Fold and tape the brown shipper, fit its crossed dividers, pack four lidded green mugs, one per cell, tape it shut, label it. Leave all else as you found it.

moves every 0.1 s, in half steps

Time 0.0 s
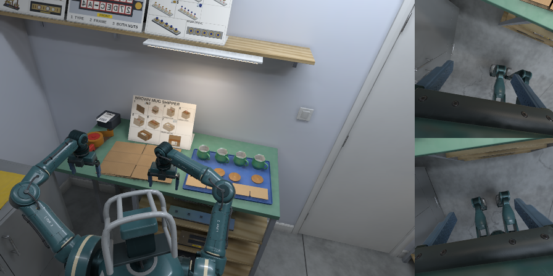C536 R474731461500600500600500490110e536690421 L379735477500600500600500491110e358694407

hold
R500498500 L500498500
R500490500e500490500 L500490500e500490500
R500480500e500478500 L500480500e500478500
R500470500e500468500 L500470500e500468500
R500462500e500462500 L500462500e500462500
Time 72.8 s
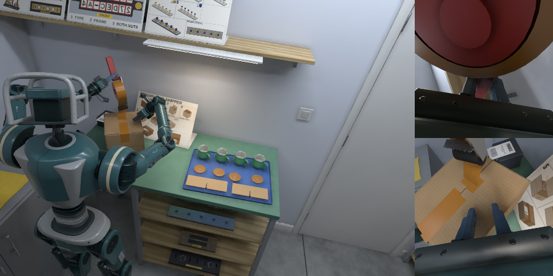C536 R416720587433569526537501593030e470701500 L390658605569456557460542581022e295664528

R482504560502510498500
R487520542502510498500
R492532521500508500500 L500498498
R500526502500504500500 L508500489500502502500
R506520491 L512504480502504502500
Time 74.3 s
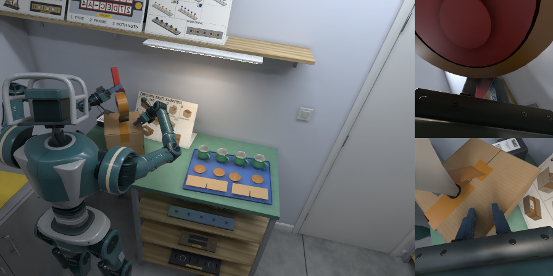C536 R419723577432568527536499593030e478706494 L403662577577460550460532586022e294661526

R512520464496494497500 L526506452503504505500e508490501
R510520465496494497500 L524508457501504504500e510490502
R509520471 L522508463501504504500
R508520477496496497500 L521506469503504505500
R505520485 L513504484
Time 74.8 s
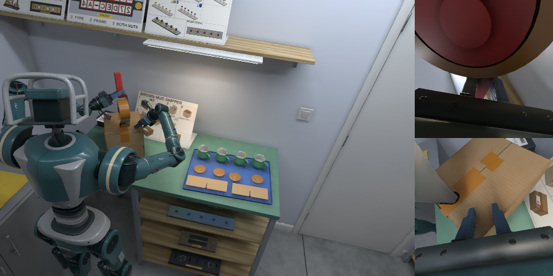C536 R422723570431568524532499595030e483708490 L409664566580462547462527588022e296658526

L505502497
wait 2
L502500502
hold
R502516498497502495500 L490496486500500500500
R502510498497504495500 L471488456504500503500
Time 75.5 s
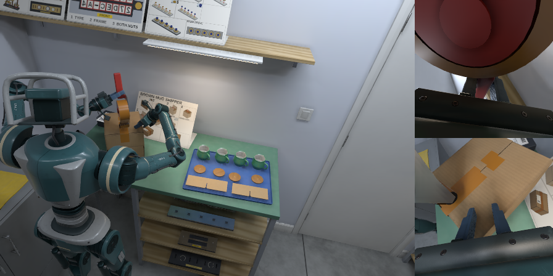C536 R422723570431569524533500594030e483708489 L408664564580462547461527588022e295658526

R492496509498514498500 L455482433508500503500e445488466
R479480527498526498500 L450480426508502503500
R464472545500536500500 L452480427508502501500e436514461
R456482557502538500500 L452480427508500501500e436522459
R451494563502538500500 L461484441508500501500e451518465
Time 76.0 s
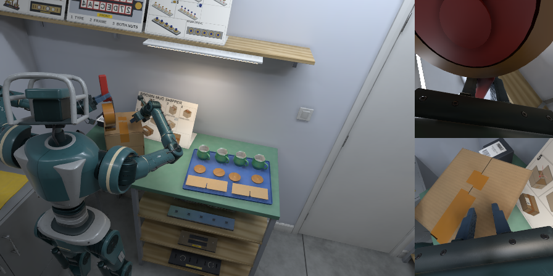C536 R414719580440569541556500583030e480706493 L395659545581462544460519590022e279659516

R450498565502540500500 L483490471e477506482
R450498565502540500500 L497496493e495500495
R452500565502538502500
R452500565502538500500
R450500565502540500500
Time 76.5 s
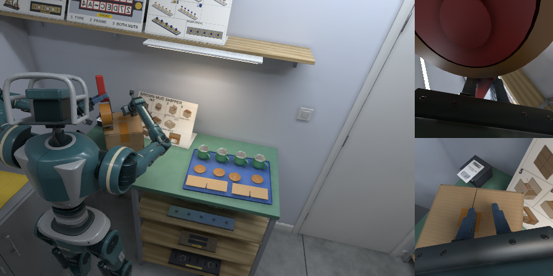C536 R401719597458568560581500558030e464702502 L394659543582461543461517590022e276660513

R452500565502540500500
R454502565502540500500
R461506560502536500500
R467510551502530500500
R480520535502520500500
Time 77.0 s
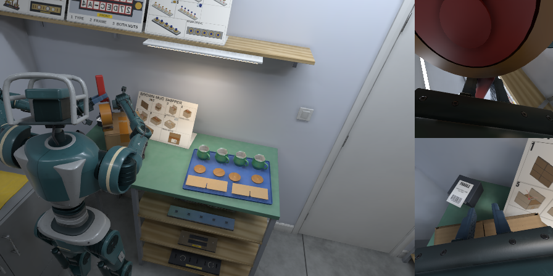C536 R390720613477567570595500530030e440694508 L394659543582461543461517590022e276660513

R489528518502510500500
R500528502500502500500
R505516485496496501500
R507508473491492505500
R507504469489488506500
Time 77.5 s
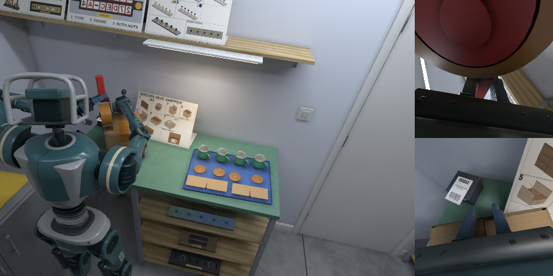C536 R390725610475569568595503532030e439696508 L394659543582462543461517590022e276660513

R505504468488486508500
R503504468486484508500
R504506466484482509500
R504506464482480511500
R504506462482478513500
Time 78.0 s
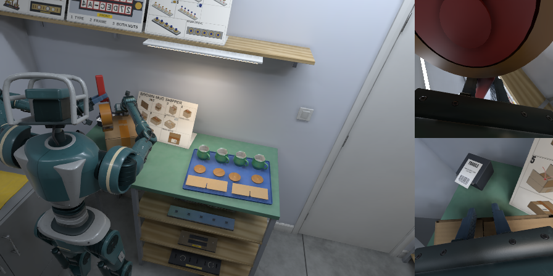C536 R391726601459574552588517545030e446700507 L394659543582462543461517590022e276660513

R503506460483478515500
R501504460487480516500
R501504460491480517500e530518491
R501502460493480517500
R502502462493482515500
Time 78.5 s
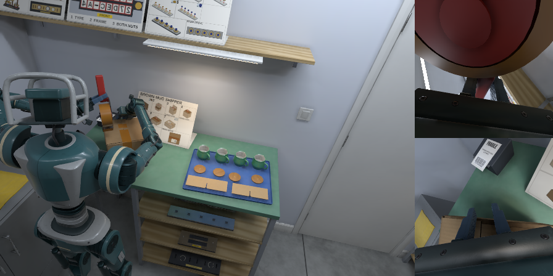C536 R392727591439571536574534558030e454704504 L394659543582462543461517590022e276660513

R502502466494484513500 L514500490
R503502470497488508500 L540502470500500500500
R505504472497494504500 L563506454502500500500
R506504477498496502500 L572506449502500500500e591466550
R504506487 L572506447502500500500e599468547
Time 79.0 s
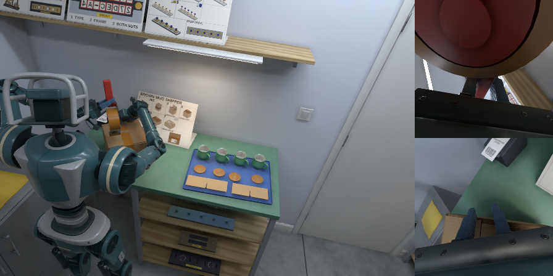C536 R393726584433568529567539563030e458709501 L407660534582461543460516590022e290655522

R501506494 L572506447502502502500e603476540
L572506447502502502500e608480533
L572504447504500501500e611484525
L572506445e617490518
L572506447502500500500
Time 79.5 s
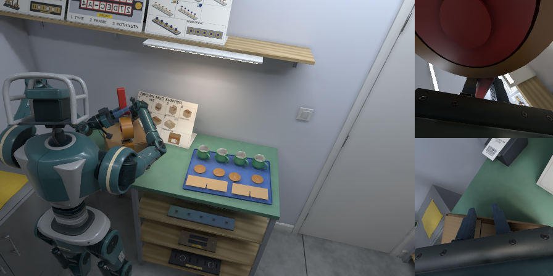C536 R393726583433568529567539563030e459709501 L426662519582461542460513591022e320650530

L556504459
L528502480
hold
hold
hold
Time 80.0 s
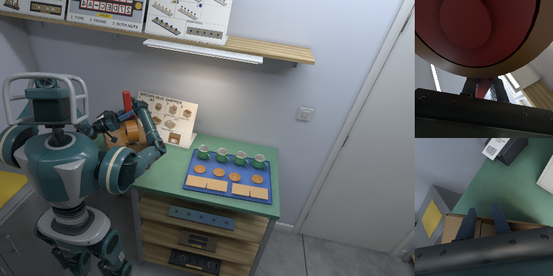C536 R393726583433568529567539563030e459709501 L432663516582461541460513591022e331651531

L500498500
L500498500500500500500
L500496498
hold
L500498500
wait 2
L495528507
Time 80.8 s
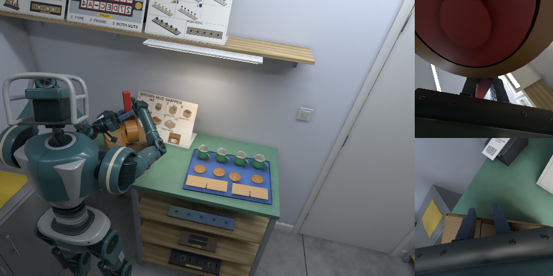C536 R393726583433568529567539563030e459709501 L431662515582461541460512591022e331650531

L490560512500498500500e510538514
L489578516e515550517
L494580513e518552515
L494576513498500500500e514552513
L493564517e507542509
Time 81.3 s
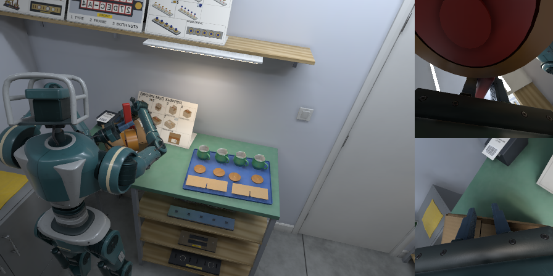C536 R393726583433568529567539563030e459709501 L429681519582461542459512591022e334663535

L492536521
L490512525
L490500525
L490498523
L495492515
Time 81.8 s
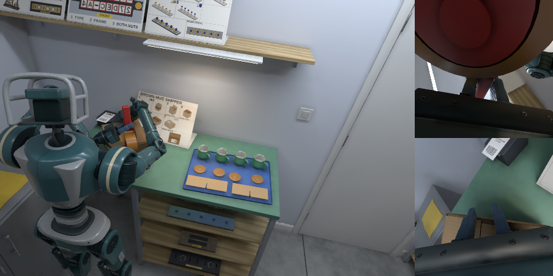C536 R393726583433568529567539563030e459709501 L427686524582461542460514591022e330665536

L496488510
L499478508504498501500
L499470508
L499466508504500501500
L497466508502500500500
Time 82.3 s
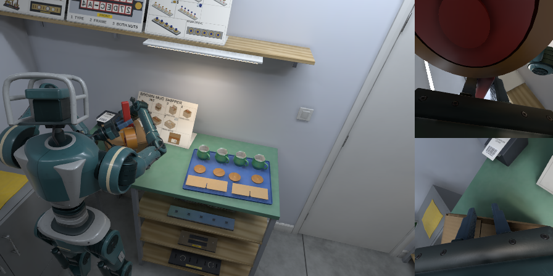C536 R393726583433568529567539563030e459709501 L426681525582461543460516590022e327662535

L497468508e485468491
L497466508
L499466508504498501500
L496468510
L496474511
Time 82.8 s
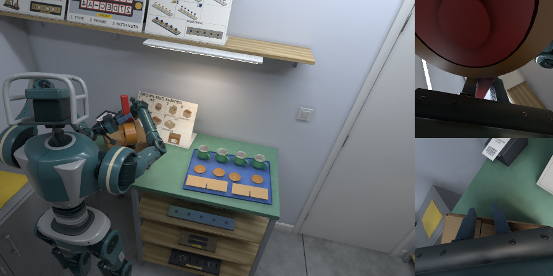C536 R393726583433568529567539563030e459709501 L426673527581462544460519590022e323657533

L493480517
R500506500 L492494523
L489502531
L485510538e472496495
L483512542499500504500
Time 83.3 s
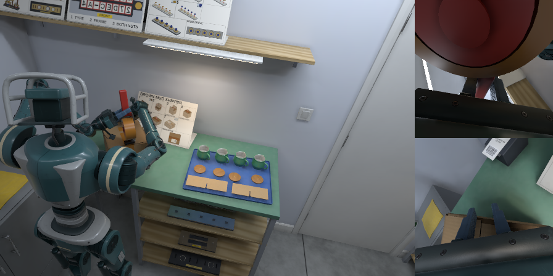C536 R393726583433568529567539563030e459709501 L423670532581460543460516590022e317655532

L482512544
L483512540496500501500
L489512527
hold
hold
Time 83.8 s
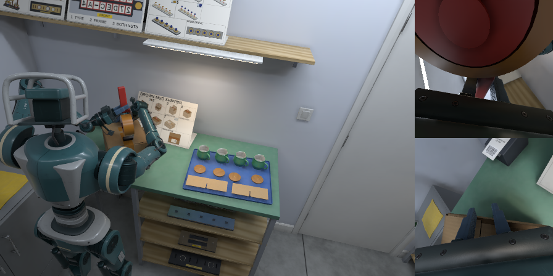C536 R393726583433568529567539563030e459709501 L420670540581461544460518590022e311655531

L500512502
R504504503
R520502514
R538498525
R552500531
R552498529
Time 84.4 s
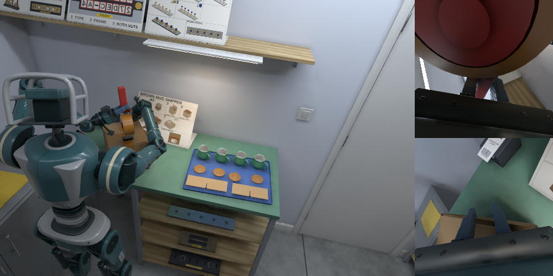C536 R399726587433568529567539563030e459707502 L420670540581461544460517590022e311655531

R554500527 L500512502
R553502523 L497512506
R544504516 L490512525
R533506508 L480512543496500501500
R518506503 L477512553
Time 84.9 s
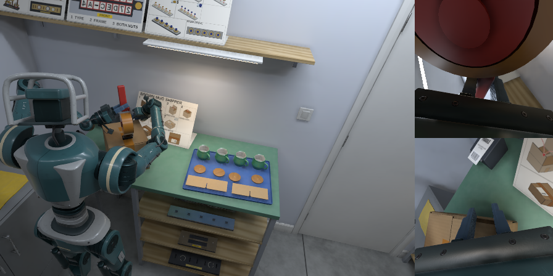C536 R411727592433568529567539563030e460703503 L418670544581461544460518590022e308656530

R506504501 L477514553496500499500e462528498
L479514553e464530498
L476514555496498501500
L475516561490498498500
L472518568485500495500
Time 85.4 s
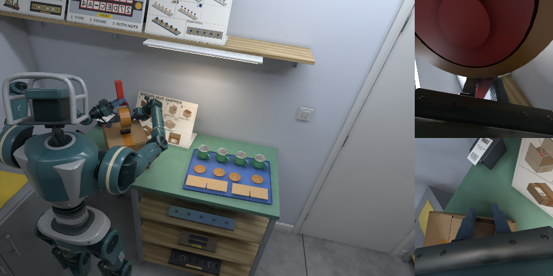C536 R412727592433568529567539563030e461703503 L411670558580461546460523589022e299661528

L469518574483500495500e477516494
L470520570482500497500e481514495
L482518544e487506496
L493516517496500501500
hold
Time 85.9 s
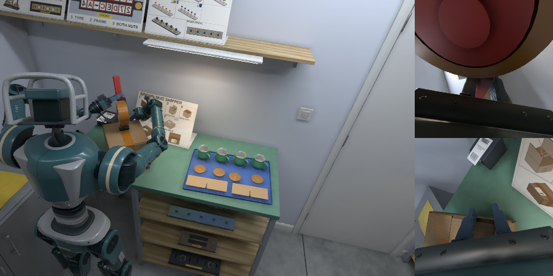C536 R412727592433568529567539563030e461703503 L406670571578462549463535586022e295663527

hold
L492518537492498499500
L480522572483498495500
L468526590481498493500e494516501
L465526587481498495500
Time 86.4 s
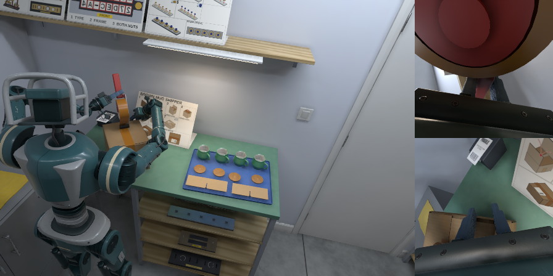C536 R412727592433568529567539563030e461703503 L402672582576464554464546581022e294665527

R500496500502496498500 L465528585481498495500
R502488498507490497500 L466528579483498495500
R507474483517476493500 L477522551490498498500
R514466466526464488500 L491516519
R521474449531458487500 L500512502
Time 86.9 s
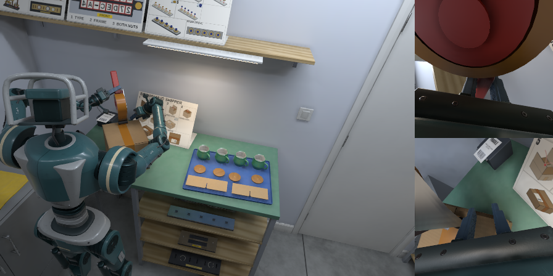C536 R413722588432568527558527577030e464703502 L395675598574468559467559573022e294669528

R527490440533458487500
R527508438531458487500
R524518443528462489500e549526464 L499512504502500502500
R514524464517476493500 L492516521498500502500
R506526487 L483520540492500499500e509504506
